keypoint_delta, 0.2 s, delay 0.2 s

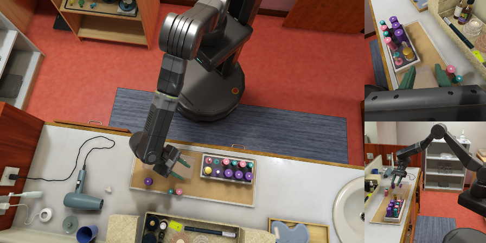R 1 944 64, 63 69 -35, -50 2 -87, 42. Camera 1073, 0 96 27, 100 0 0

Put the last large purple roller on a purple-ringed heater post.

R395537475519478508530476503
